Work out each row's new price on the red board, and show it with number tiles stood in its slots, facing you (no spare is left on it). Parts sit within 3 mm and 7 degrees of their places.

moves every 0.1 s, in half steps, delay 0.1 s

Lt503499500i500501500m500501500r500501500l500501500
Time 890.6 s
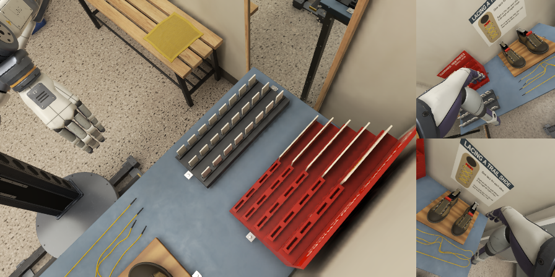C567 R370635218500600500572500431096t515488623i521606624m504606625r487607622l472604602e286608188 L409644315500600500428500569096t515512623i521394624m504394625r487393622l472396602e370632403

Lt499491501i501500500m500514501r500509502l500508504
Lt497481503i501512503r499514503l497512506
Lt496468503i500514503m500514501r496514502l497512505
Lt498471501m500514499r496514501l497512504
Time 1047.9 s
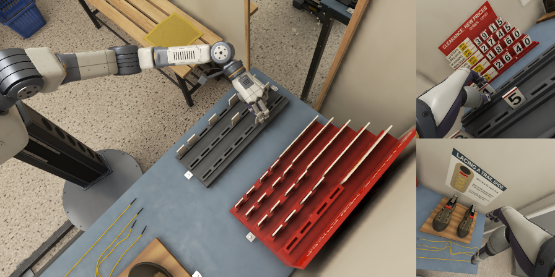C567 R382620233500600500556500417096t515488623i521606624m504606625r487607622l472604602e294594221 L510730361525591466446542572022t516457623i521415628m504425626r491467567l480467562e406699400

Lt502488495i500502500m500503501
Li502506500m499503501
hold
Lt501494496i502505500m499503500
Lt501496497i501504500m500503501
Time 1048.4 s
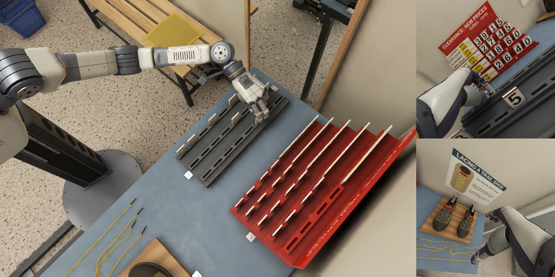C567 R382620233500600500556500417096t515488623i521606624m504606625r487607622l472604602e294594221 L510730361525591466446542572006t518445619i523421628m503427627r491467567l480467562e406699400

Lt501496497i500503500
Lt501497498i500503500m500503500
Li499503500m500503501
Li500503500
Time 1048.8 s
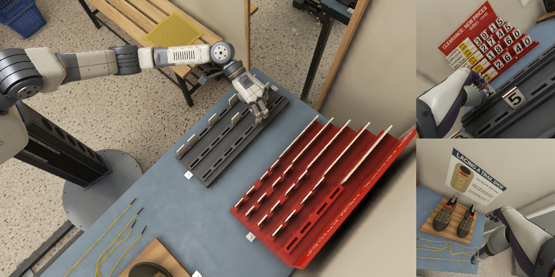C567 R382620233500600500556500417096t515488623i521606624m504606625r487607622l472604602e294594221 L510730361525591466446542572000t519441615i523425628m503431627r491467567l480467562e406699400

Lt501498499i500503500
Lt501497498m501503500
Lm501503500
L500498500i499502500
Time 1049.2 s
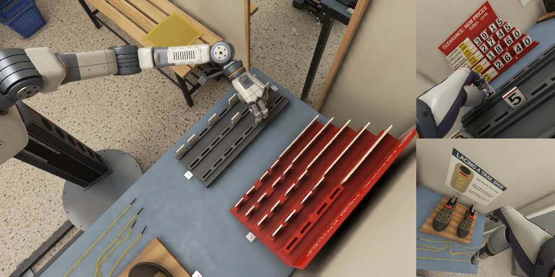C567 R382620233500600500556500417096t515488623i521606624m504606625r487607622l472604602e294594221 L510730361525591466446542572000t520441615i523426628m504432629r491467567l480467562e406699400

L500486500t500497499
L502472498t499496499
L506456492i500502500
L511444479
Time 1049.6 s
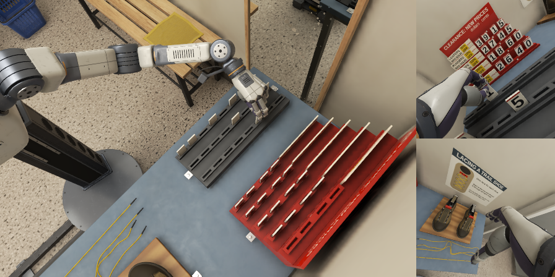C567 R382620233500600500556500417096t515488623i521606624m504606625r487607622l472604602e294594221 L510725360525591466445542572000t519440616i522426628m504432629r491467567l480467562e407698402

L524436457
L535432436e546466496
L543430424e555460487
L544436422e559460479
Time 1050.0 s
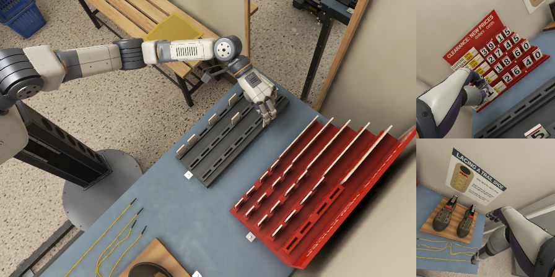C567 R382620233500600500556500417096t515488623i521606624m504606625r487607622l472604602e294594221 L517711348525591466445542573000t519440616i523425628m504432629r491467567l480467562e416691401

L546436418e561456473
L546440416
L548442416
L548444416
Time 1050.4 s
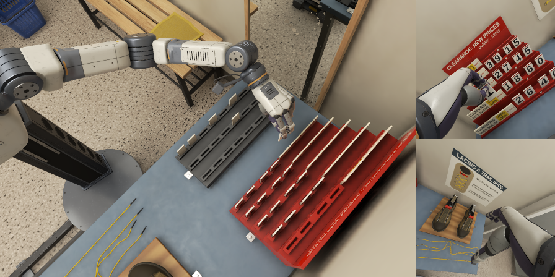C567 R382620233500600500556500417096t515488623i521606624m504606625r487607622l472604602e294594221 L526700333525591466445542573000t519440616i523425628m504432629r491467567l480467562e426684396

L548448416
L548452418e553452440
L546456422e549460430
L545460424
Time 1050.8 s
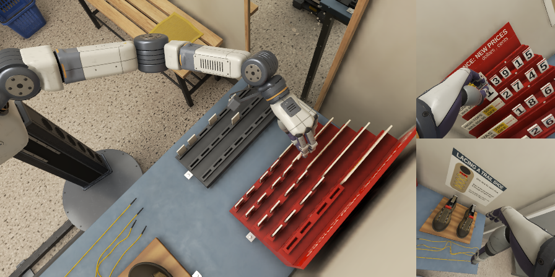C567 R382620233500600500556500417096t515488623i521606624m504606625r487607622l472604602e294594221 L537688314525591467445542573000t519440616i523425628m504432629r491467567l480467562e441671381

L547468422
L550472416
L546480420
L539494432
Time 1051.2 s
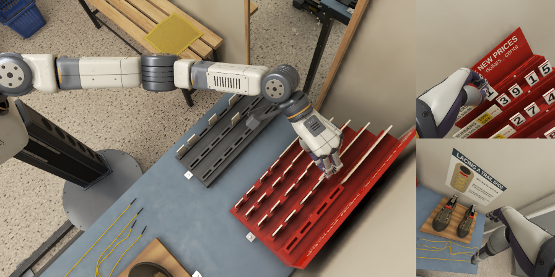C567 R382620233500600500556500417096t515488623i521606624m504606625r487607622l472604602e294594221 L547682298525591466445542573000t519440616i523425628m504432629r491467567l480467562e449664358

L528506453
L515512473
L507512488
L504508496
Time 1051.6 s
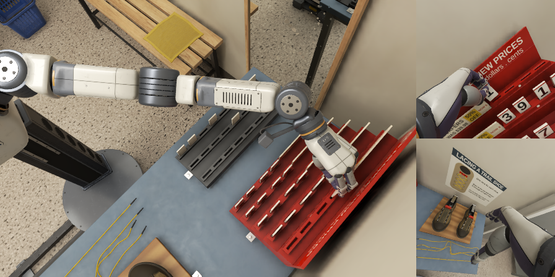C567 R382620233500600500556500417096t515488623i521606624m504606625r487607622l472604602e294594221 L551683291525591466446542573000t519440616i523425628m504432629r491467567l480467562e450658347

hold
hold
hold
L500500500
Le498506492
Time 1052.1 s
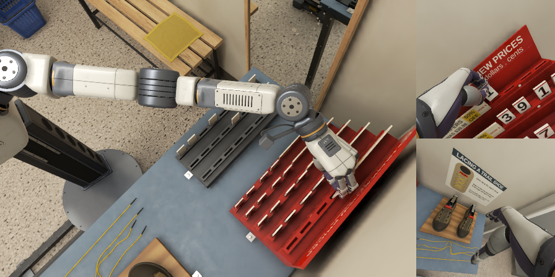C567 R382620233500600500556500417096t515488623i521606624m504606625r487607622l472604602e294594221 L551684291525591466446542573000t519440616i523425628m504432629r491467567l480467562e450658346

Le497508482
hold
Le497504480
Le495506476
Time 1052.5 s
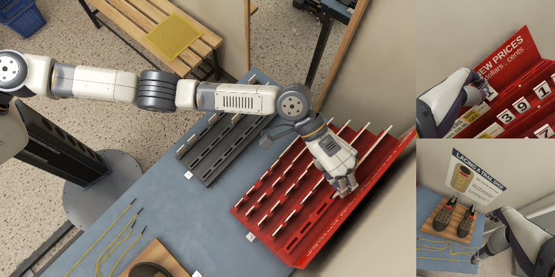C567 R382620233500600500556500417096t515488623i521606624m504606625r487607622l472604602e294594221 L551684291525591466446542573000t519440616i523425628m504432629r491467567l480467562e450659343

Le495504476
Le497500480
Le497498480
Le495498478
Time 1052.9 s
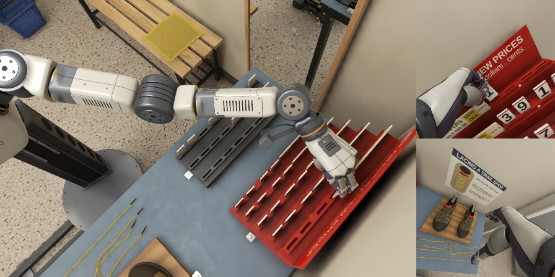C567 R382620233500600500556500417096t515488623i521606624m504606625r487607622l472604602e294594221 L551684290525591466446542573000t519440616i523425628m504432629r491467567l480467562e449659340

Le497496478
L500500500e495494478
Le495492480
Le497488480
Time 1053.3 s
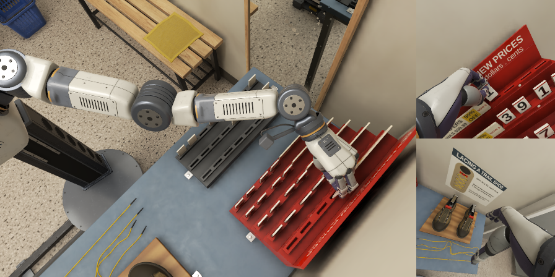C567 R382620233500600500556500417096t515488623i521606624m504606625r487607622l472604602e294594221 L551684290525591466446542572000t519440616i523425628m504432629r491467567l480467562e448658334

Le497486480
hold
Le497486484
Le497482482
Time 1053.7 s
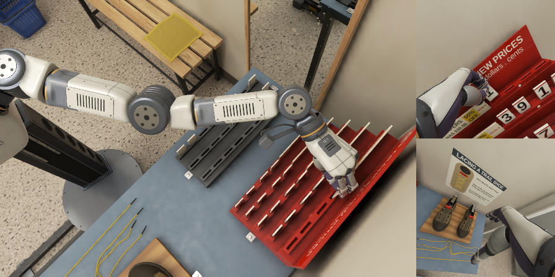C567 R382620233500600500556500417096t515488623i521606624m504606625r487607622l472604602e294594221 L551684291525591466446542573000t519440616i523425628m504432629r491467567l480467562e448656331

Le497480482
Le499480488
L500502500502502500500
L502504500504508500500
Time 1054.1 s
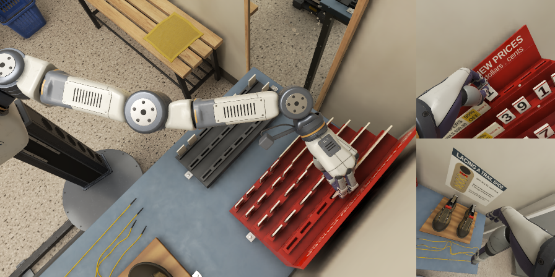C567 R382620233500600500556500417096t515488623i521606624m504606625r487607622l472604602e294594221 L551684290525591466446542573000t519440616i523425628m504432629r491467567l480467562e448652329

L502506502504512502500e522458583
L498506504502508500500e517466575
L496510504e508488538
L498510498e500510496
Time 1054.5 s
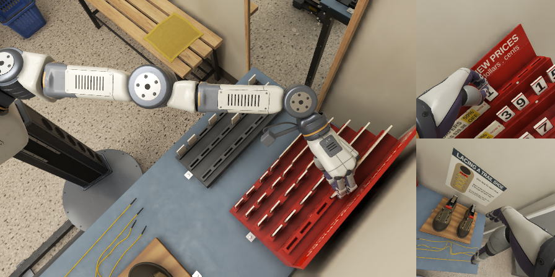C567 R382620233500600500556500417096t515488623i521606624m504606625r487607622l472604602e294594221 L551685291523591466451541577000t519440616i523425628m504432629r491467567l480467562e451646341

L498512498e497518476
Re498498502 L498512498500500500500e499512484
L500512500e500504502
L500508500e503500512
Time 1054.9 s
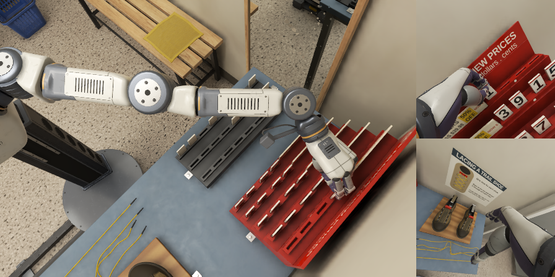C567 R382621233500600500556500417096t515488623i521606624m504606625r487607622l472604602e293594221 L551688290523591466450541577000t519440616i523425628m504432629r491467567l480467562e450649339

L500504502e503496514
L500504500e502498510
hold
hold
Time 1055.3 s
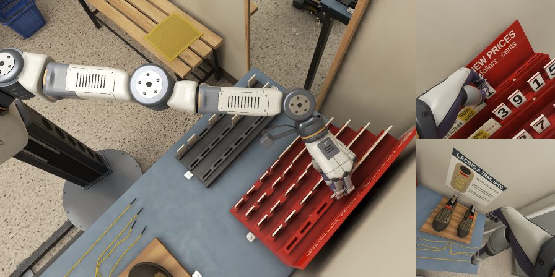C567 R382620233500600500556500417096t515488623i521606624m504606625r487607622l472604602e293593221 L551689291523591466450541577000t519440616i523425628m504432629r491467567l480467562e451648341

hold
hold
hold
Lt498512506i498497500m500496500
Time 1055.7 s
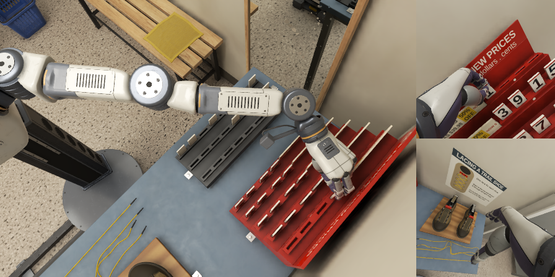C567 R382620233500600500556500417096t515488623i521606624m504606625r487607622l472604602e293593221 L551689291523591466450541577000t519440616i523425628m504432629r491467567l480467562e451648341

hold
Lt499512506
Lt498511504i499498499m500497499
Lt499506502i500498499m500497499
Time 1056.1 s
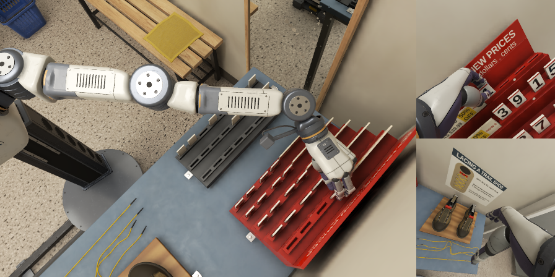C567 R382620233500600500556500417096t515488623i521606624m504606625r487607622l472604602e293593221 L551689291523591466450541577012t517453622i521422628m504428629r491467567l480467562e451648341

Li500498500
Lt499501500i501498500m500497500
Li501498500m500497500
Li501498500
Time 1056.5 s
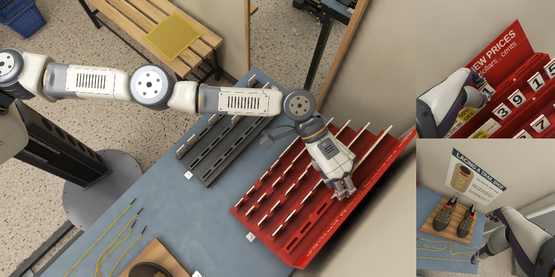C567 R382620233500600500556500417096t515488623i521606624m504606625r487607622l472604602e293593221 L551689291523591466450541577019t516457623i521420628m504424628r491467567l480467562e451648341

Li500498499m500497499
hold
Lm500499499
Li500502500m500501499
Li500503500
L500494500m500502499e495502486
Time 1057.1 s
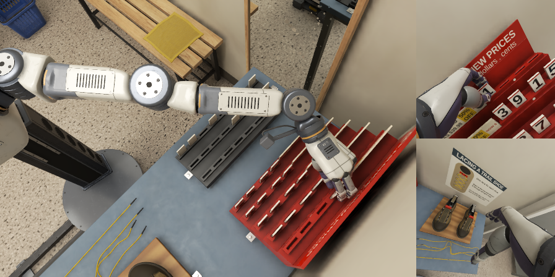C567 R382620233500600500556500417096t515488623i521606624m504606625r487607622l472604602e293593221 L551689291523591466450541577020t516457623i521420627m504423627r491467567l480467562e451648341

L500482500e497498476
L500470500m500502499e495494472
L496464504
L489472513
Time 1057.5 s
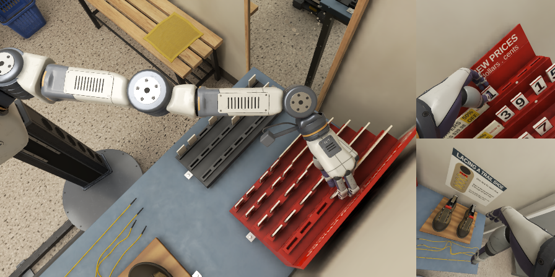C567 R382620233500600500556500417096t515488623i521606624m504606625r487607622l472604602e293593221 L551683291523591466450541577019t516457623i521421627m504425626r491467567l480467562e450648334

L475490523
L465502532
L456510538
L440518553e467536439
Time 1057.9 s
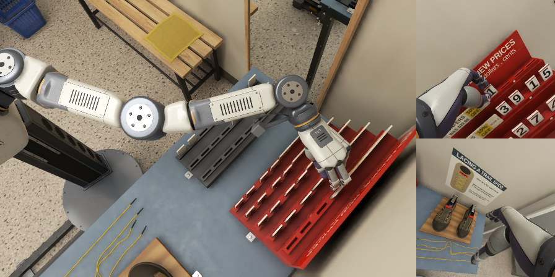C567 R382620233500600500556500417096t515488623i521606624m504606625r487607622l472604602e293593221 L544682297524591466451541576019t516457623i521421627m504425626r491467567l480467562e444654320

L427528565e465540446
L423534572500498502500e468542457
L423538570e473542471
L423542572500498502500e475544481
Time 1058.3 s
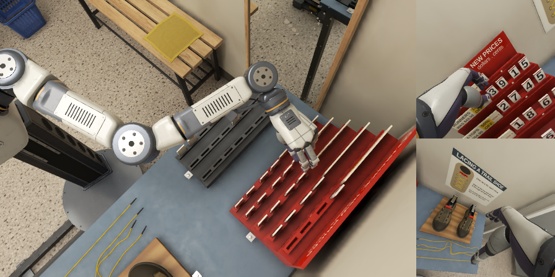C567 R382620233500600500556500417096t515488623i521606624m504606625r487607622l472604602e293593221 L531688309524591466450542576019t516457623i521421627m504425626r491467567l480467562e439660311

L423542572e479540489
L425542569500500502500e482538495
L425544569500498502500e484538501
L427546569e486540507
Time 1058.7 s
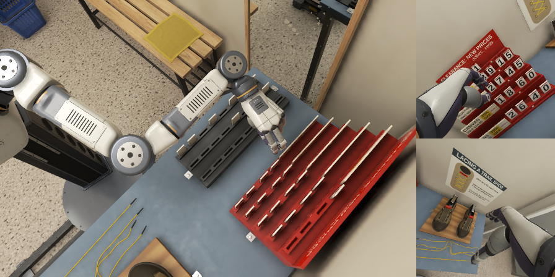C567 R382620233500600500556500417096t515488623i521606624m504606625r487607622l472604602e293593221 L514696324525591466449542575019t516457623i521421627m504425626r491467567l480467562e434669308

L427546569500498502500e489540513
L425548569e491540516
L431546567500498502500e503510512
L443540559e532440505
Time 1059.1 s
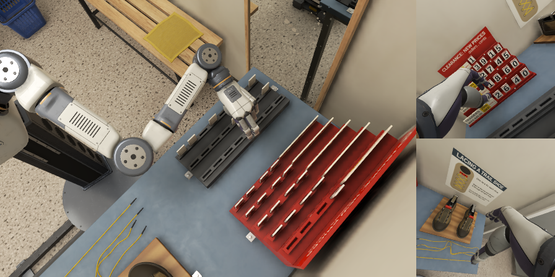C567 R382620233500600500556500417096t515488623i521606624m504606625r487607622l472604602e293593221 L499706338525591467447542574019t516457623i521421627m504425626r491467567l480467562e431677309

L452534546e548400508
L452532540498500502500e547406522
L444540551e546422544
L435550561e545440562
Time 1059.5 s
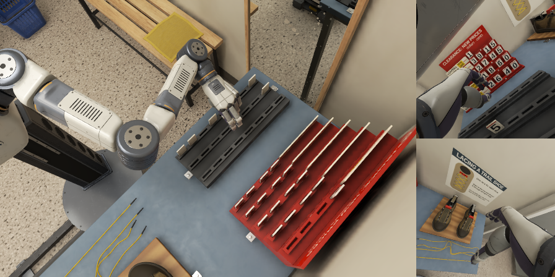C567 R382620233500600500556500417096t515488623i521606624m504606625r487607622l472604602e293593221 L486714350526590466446543573019t516457623i521421627m504425626r491467567l480467562e441659314

L431556563e539464574
L435558561e534480581
L452554546e523496569
L469552529e512512547
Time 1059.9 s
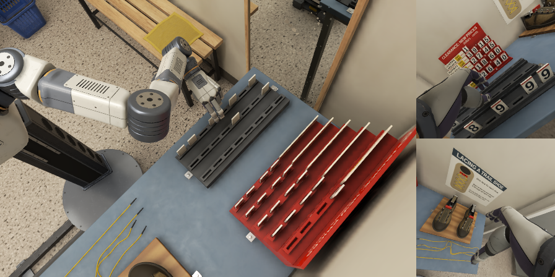C567 R382620233500600500556500417096t515488623i521606624m504606625r487607622l472604602e293593221 L474725361526590466446543572019t516457623i521421627m504425626r491467567l480467562e447654326

L485548515
L494544504500498500500
L500532500500498500500
L502520500
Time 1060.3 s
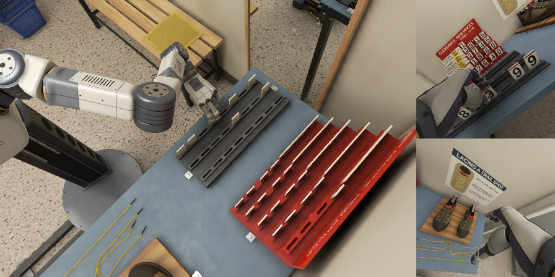C567 R382620233500600500556500417096t515488623i521606624m504606625r487607622l472604602e293593221 L471735363526590466446543572019t516457623i521421627m504425626r491467567l480467562e448658334

hold
L500502500
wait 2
Lt502488495i500506500m500503501
Li502503501m499503501
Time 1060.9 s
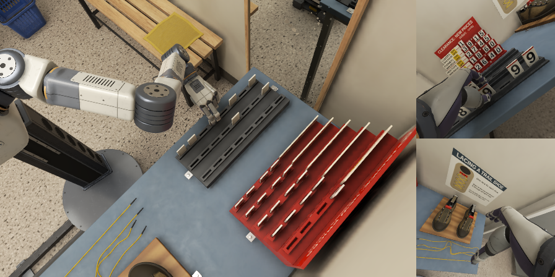C567 R382620233500600500556500417096t515488623i521606624m504606625r487607622l472604602e293593221 L471736363526590466446543572018t516457623i521421627m504425626r491467567l480467562e448659334

Lt502489495
Lt502493496i501503500m500503500
Lt502495497i500502501m500503501
Lt501496497i500502500
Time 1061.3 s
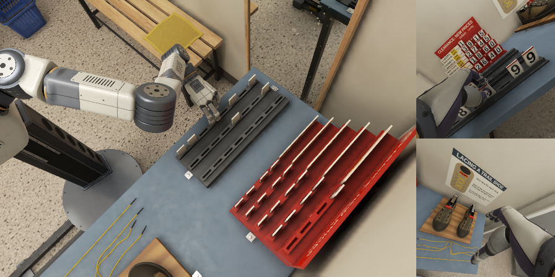C567 R382620233500600500556500417096t515488623i521606624m504606625r487607622l472604602e293593221 L471736363526590466446543572001t518444617i523426628m503429626r491467567l480467562e448659334

Lt501496497i500502500m500503500
Lt501495496i500503500m500503501
Lt501494495
Lt501494496
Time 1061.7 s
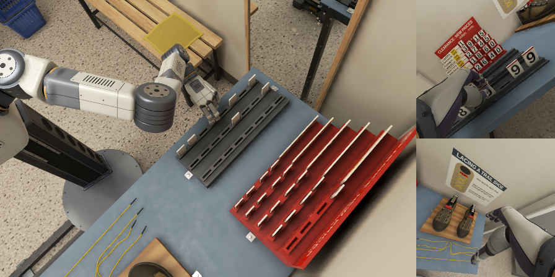C567 R382620233500600500556500417096t515488623i521606624m504606625r487607622l472604602e293593221 L471736363526590466446543572000t519441615i523426628m503431627r491467567l480467562e448659334

Lm501503500
Lt500496499
L500498500
L500488500
L500476498
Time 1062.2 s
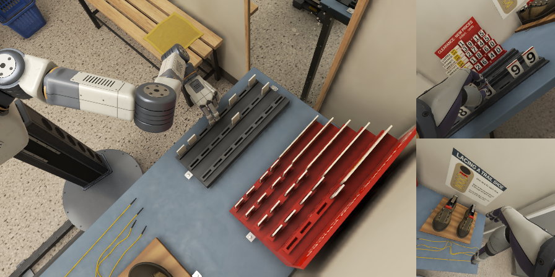C567 R382620233500600500556500417096t515488623i521606624m504606625r487607622l472604602e293593221 L471736364526590466446543572000t520440615i523425628m504431629r491467567l480467562e448659334

L504464494
L511456485
L529448469e496456462
L544442450e492444450
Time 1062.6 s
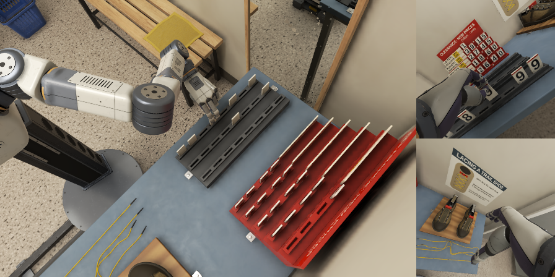C567 R382620233500600500556500417096t515488623i521606624m504606625r487607622l472604602e293593221 L472729362526591466445542572000t520439615i523425628m504431629r491467567l480467562e448655331

L555440437e487436445
L559442431e484442447
L559444431e480444449
L561446429
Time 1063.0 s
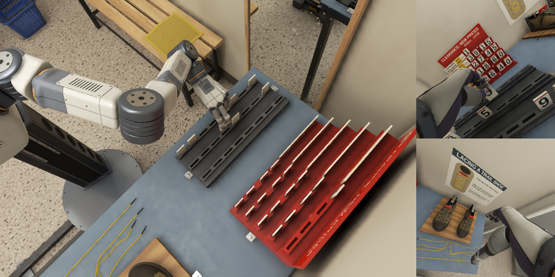C567 R382620233500600500556500417096t515488623i521606624m504606625r487607622l472604602e293593221 L484715348525591466446542572000t520439615i523425628m504431629r491467567l480467562e444640317

L561450429
L563450429
L561452429e476462467
L563452425e477462471
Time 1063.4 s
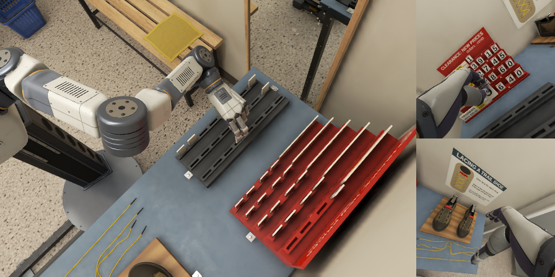C567 R382620233500600500556500417096t515488623i521606624m504606625r487607622l472604602e293593221 L498704333525591466446542572000t520439615i523425628m504431629r491467567l480467562e439632309

L563454427e479470475
L565454427e483476481
L563458427e485484483
L565458425e487486487
